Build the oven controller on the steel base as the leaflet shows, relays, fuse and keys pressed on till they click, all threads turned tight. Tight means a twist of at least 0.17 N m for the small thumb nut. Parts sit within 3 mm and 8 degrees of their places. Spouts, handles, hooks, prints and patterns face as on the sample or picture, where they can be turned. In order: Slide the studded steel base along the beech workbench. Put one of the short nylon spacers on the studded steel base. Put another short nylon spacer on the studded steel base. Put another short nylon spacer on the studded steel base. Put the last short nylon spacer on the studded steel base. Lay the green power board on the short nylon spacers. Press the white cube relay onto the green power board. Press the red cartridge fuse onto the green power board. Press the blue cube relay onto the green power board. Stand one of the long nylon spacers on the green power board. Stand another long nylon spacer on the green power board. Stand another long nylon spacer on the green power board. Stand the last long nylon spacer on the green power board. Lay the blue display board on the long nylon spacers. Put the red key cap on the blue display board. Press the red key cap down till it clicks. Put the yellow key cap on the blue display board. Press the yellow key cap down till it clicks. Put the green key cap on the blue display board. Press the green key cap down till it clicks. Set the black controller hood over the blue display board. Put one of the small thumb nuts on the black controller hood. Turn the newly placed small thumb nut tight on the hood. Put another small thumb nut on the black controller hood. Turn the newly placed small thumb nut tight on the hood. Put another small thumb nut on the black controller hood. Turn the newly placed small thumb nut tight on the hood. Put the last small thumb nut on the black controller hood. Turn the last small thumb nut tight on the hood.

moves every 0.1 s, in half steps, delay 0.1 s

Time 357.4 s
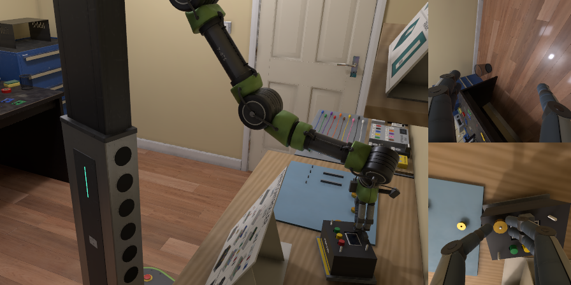C524 R611665488500600500500500400021t500481645i512518646m488520647e539585510 L346674707504574567489567427126t500575645i512426647m488426647e399606617

R497510503t500505500i500496500m500494500
Rt500505498i500497499m500495498
Rt500513494i500491496m500489495
R498502501500508500500t500520489i500485493m500483492
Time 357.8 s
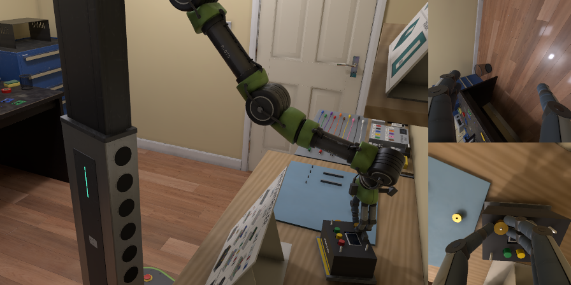C524 R611666488500600500510500400015t500484646i512516646m488517647e540584510 L345674707504574567489567427126t500575645i512426647m488426647e399606617

R500500500500538500500t500520490i500485494m500483493
R499500498500572500500
R499498498500596500500t500520491i500485494m500482493
R499498498502606499500t500523488i500483492m500479491
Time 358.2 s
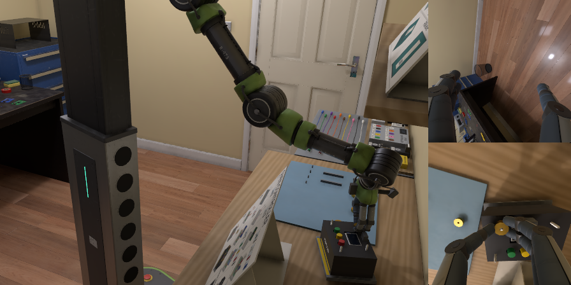C524 R611666488500600499484499401012t500485644i512514645m488516646e535589512 L346674707504574567489567427126t500575645i512426647m488426647e399606617

R499500498502610499500t500525486i500481491m500477489
R499500498501610497500t500526485i500480491m500476489
R499500498501610497500
R500498500501604497500
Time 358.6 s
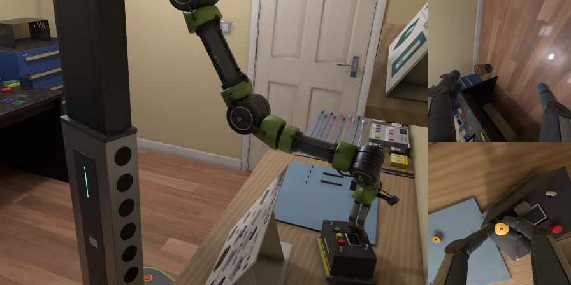C524 R612666488499600500429499430012t500486644i512514645m488516646e524596518 L346674707504574567489567427126t500575645i512426647m488426647e399606617

R500498500501574497500
hold
hold
hold
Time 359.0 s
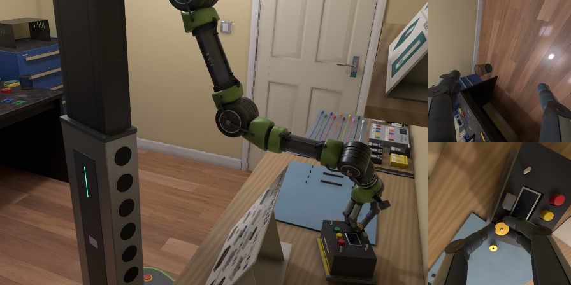C524 R612666488500600500407500463012t500486644i512514645m488516646e520598521 L346674707504574567489567427126t500575645i512426647m488426647e399606617

hold
R498498501500526500500
R498498501500552500500
R498498501500572500500
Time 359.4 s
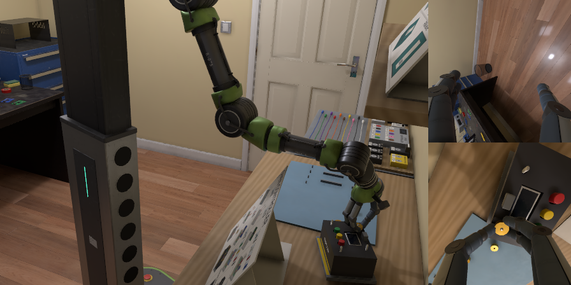C524 R612666488500600500405500470012t500486644i512514645m488516646e519599522 L346674707504574567489567427126t500575645i512426647m488426647e399606617

R498498501499572498500
R499498503499552498500
hold
hold
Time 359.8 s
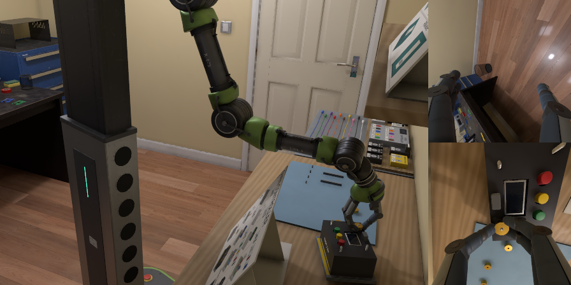C524 R612666487500600500400500506012t500486644i512514645m488516646e517600525 L346674707504574567489567427126t500575645i512426647m488426647e399606617

hold
hold
R499498503t500513494i500489495m500487495
R497498503t500499500i500499500m500499500
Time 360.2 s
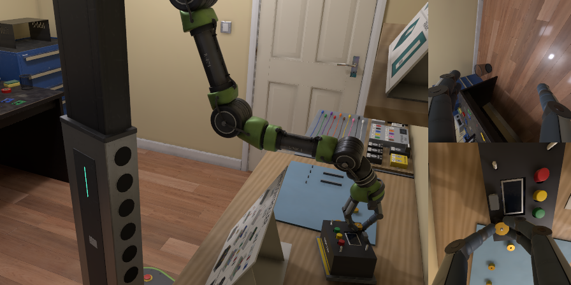C524 R612666487500600500400500508012t500486644i512514645m488516646e517600525 L346674707504574567489567427126t500575645i512426647m488426647e399606617

Rt500499500i500501500m500501500
Rt500498500i500503500m500503500
R499492503t500498500i500504500m500504500
R499486503500494500500
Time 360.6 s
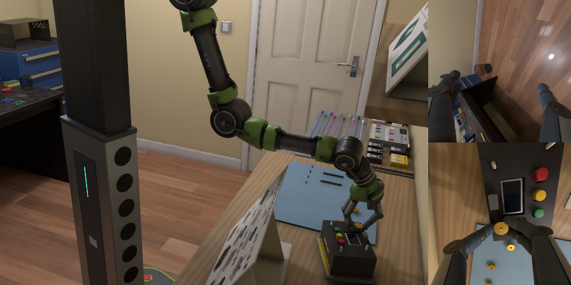C524 R612666488500600500400500508018t500483644i512517646m488518646e516600525 L345674707504574567489567427126t500575645i512426647m488426647e399606617

R498486501500460500500t500498500m500502500
R498492501500424500500t500499500
R497496499500396500500
R499498498502386499500t500499500i500501500
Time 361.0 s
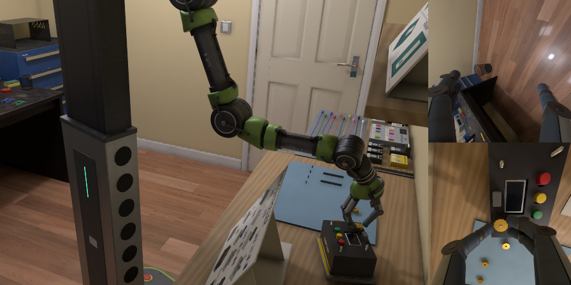C524 R611665488500600500402500481022t500481644i512519646m488521646e518599523 L345674707504574567489567427126t500575645i512426647m488426647e399606617

R500498500502382499500t500498500i500502500m500501500
R500498500502382499500t500497501
R498498501502384499500
R497496499502384499500t500498501i500501501
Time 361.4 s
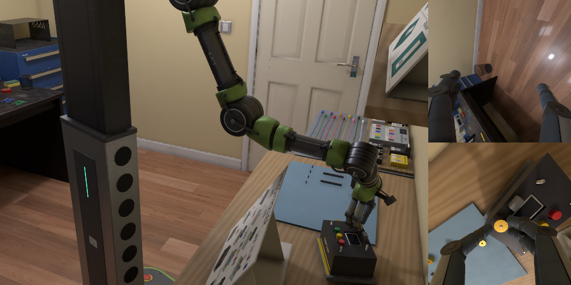C524 R611665488500600500437500422025t500479645i512521646m488521646e528594516 L345674707504574567489567427126t500575645i512426647m488426647e399606617

R497496499502384499500
R497498499500390500500t500503500i500497500m500496500
R496504501500422500500t500505500i500495500
R497510503i500495500m500496500
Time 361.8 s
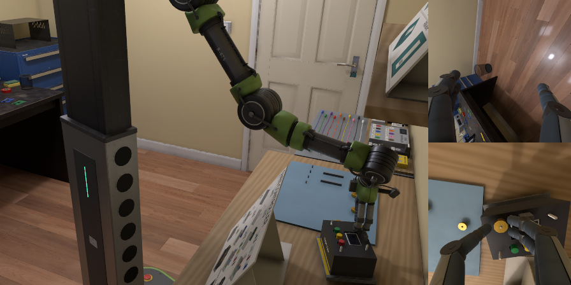C524 R611665488500600500499500400024t500479645i512520647m488520646e539585510 L346674707504574567489567427126t500575645i512426647m488426647e399606617

R497510503t500504500i500495500m500496500
Rt500504500i500495500m500501500
Rt500505498i500496499m500496499
R498500501500508500500t500516493i500488495m500486495
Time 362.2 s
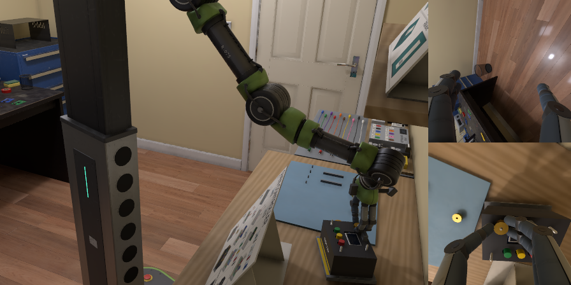C524 R611666488500600500509500400017t500483646i512516647m488519647e540584510 L346674707504574567489567427126t500575645i512426647m488426647e399606617

R498500501500534500500t500525486i500479490m500477491
R500500500500566500500t500521490i500482492m500482493
R500498500500588500500t500518492i500485494m500484494
R500498500500592500500t500520490i500484493m500482492
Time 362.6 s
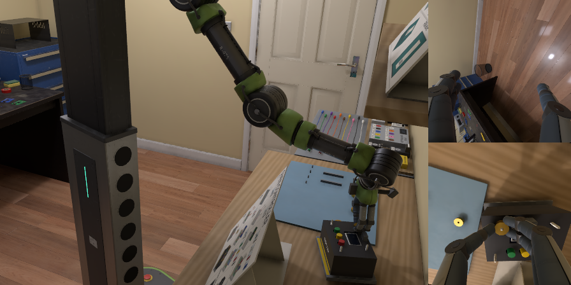C524 R612666488500600500486500401012t500486644i512514646m488517646e535588512 L346674707504574567489567427126t500575645i512426647m488426647e399606617

R498498501502568499500t500523488i500482492m500478491
Rt500525486i500482491m500474488
Rm500473488
R490498503t500525487i500485493m500471487
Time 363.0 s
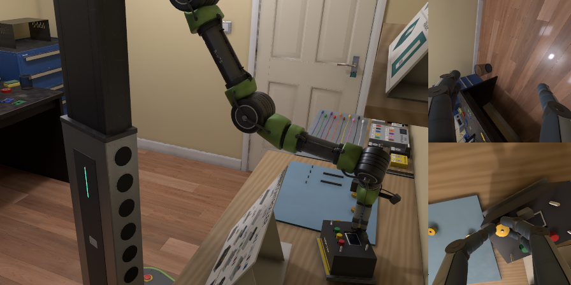C524 R612666488500600500452500412010t500487643i512509644m488519646e530592514 L346673706504574567489567427126t500575645i512426647m488426647e399606617

hold
Rt500519490i500490495m500478491
R490498503500496500500t500507498i500497499m500492498
R490498503500490500500t500499500i500501500m500501500
R490496503500490500500t500498500i500502500m500502500
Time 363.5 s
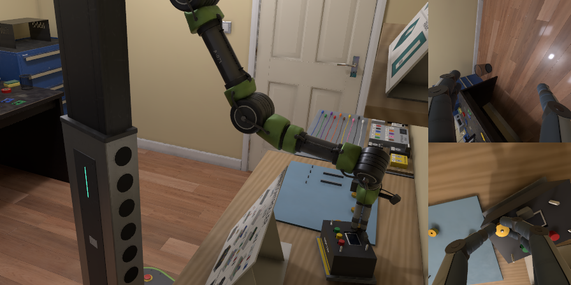C524 R612666488500600500453500412011t500486644i512510645m488520647e530592514 L346674707504574567489567427126t500575645i512426647m488426647e399606617

R490494501t500497499i500502499m500503500
R492482500t500497500i500503499m500503500
R491468505
R491454518500504500500t500494501i500510500m500502500
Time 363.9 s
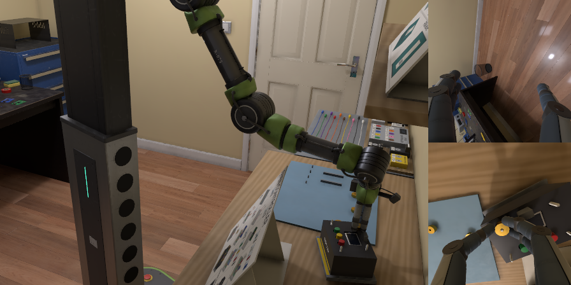C524 R612665488500600500456500410019t500483644i512514645m488523647e530592514 L346674707504574567489567427126t500575645i512426647m488426647e399606617

R489454533500510500500t500494501i500512501
R489478560500520500500t500494502i500509502
R489508585500528500500t500496501i500504501
R486536605500536500500
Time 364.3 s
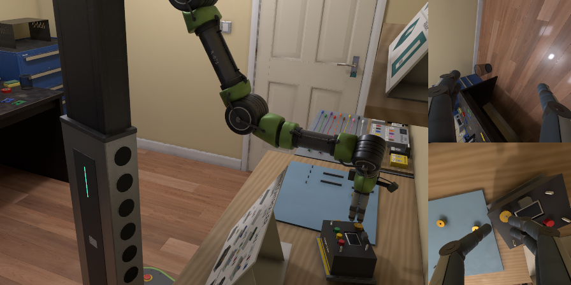C524 R610659495500600500449500414031t500476645i512524646m488524647e524597520 L345674707504574567489567427126t500575645i512426647m488426647e399606617

R486550611502538499500
R486564596502534499500
R488574575502526499500
R493568544499516498500
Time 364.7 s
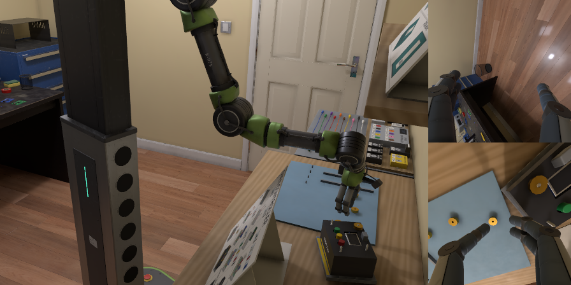C524 R608668513500600500432500426033t500475645i512525646m488524647e516601529 L345674707504574567489567427126t500575645i512426647m488426647e399606617

R496554520
R497530505
R498514501
hold
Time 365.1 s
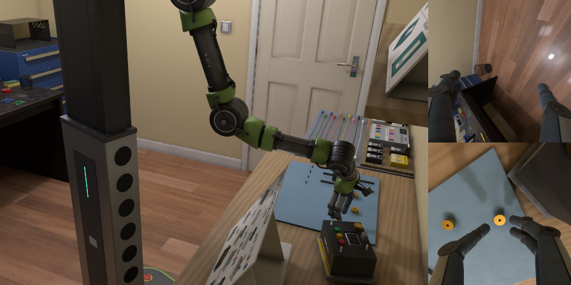C524 R608677517500600500429500430033t500475645i512525646m488524647e515601530 L346674707504574567489567427126t500575645i512426647m488426647e399606617

hold
hold
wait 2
R499514498
R501530497501500502500
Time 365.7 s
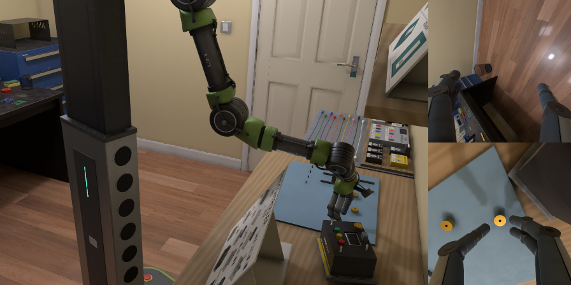C524 R608677517500600500429500430033t500475645i512525646m488524647e515601530 L345674707504574567489567427126t500575645i512426647m488426647e399606617

R499538498
R499534498
hold
R498510501
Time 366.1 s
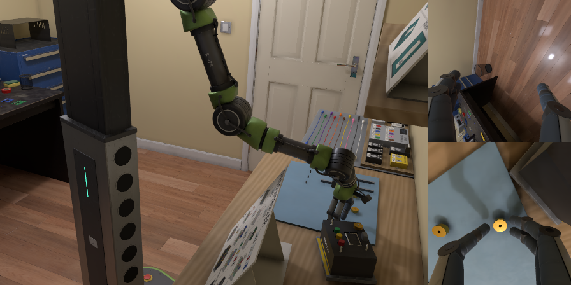C524 R608683517499600500429500430033t500475645i512525646m488524647e518600529 L346674707504574567489567427126t500575645i512426647m488426647e399606617

hold
Rt500504500i500497500m500495499
Rt500512500i500489500m500487499
Rm500488500
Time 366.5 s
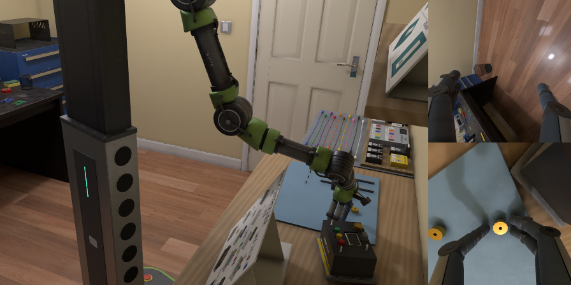C524 R608684517499600500429500430029t500477645i512523646m488522647e518600529 L345674707504574567489567427126t500575645i512426647m488426647e399606617

Rt500502500i500496500m500500501
Rt500503498i500499499m500499499
Rt500509495i500495497m500494496
hold
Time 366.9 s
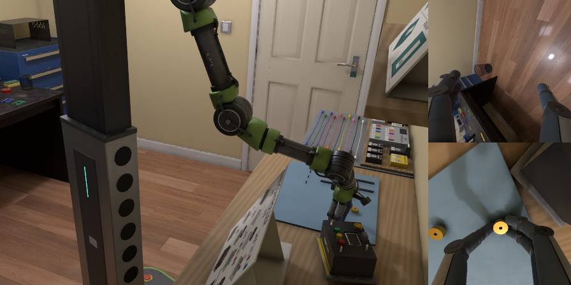C524 R608684517499600500429500430017t500483645i512518646m488517647e518600529 L345674707504574567489567427126t500575645i512426647m488426647e399606617

Ri500494498m500494498
Rt500508498i500492498m500493498
hold
Rm500492498
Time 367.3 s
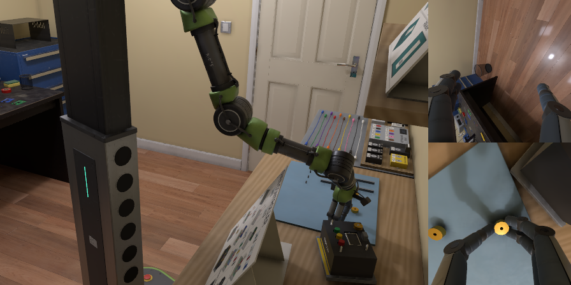C524 R608684517499600500429500430015t500485644i512517646m488516646e518600529 L345674707504574567489567427126t500575645i512426647m488426647e399606617

hold
R499496498
R499484498
R499470496
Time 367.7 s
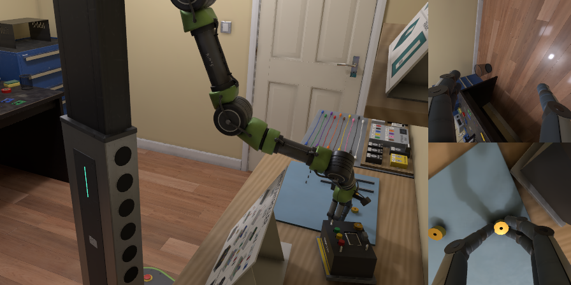C524 R608684517499600500429500430015t500484645i512517646m488516646e518600529 L345674707504574567489567427126t500575645i512426647m488426647e399606617

R499446490
R498426482
R500416466
R499418450500498500500
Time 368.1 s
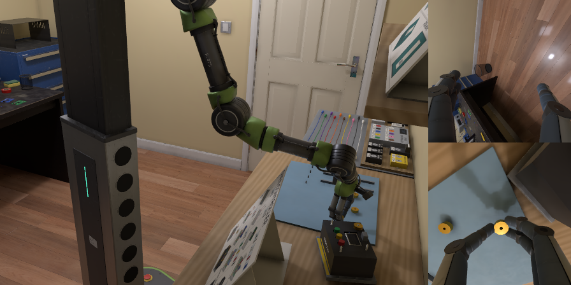C524 R608675515500600500429500430015t500484645i512517646m488516646e516601529 L346674707504574567489567427126t500575645i512426647m488426647e399606617

R500430427500496500500t500509496
R501440408500494500500t500511496i500491497m500491497
R502452391500494500500t500512495i500490496m500490496
R501460382500492500500t500508497i500493497m500493497
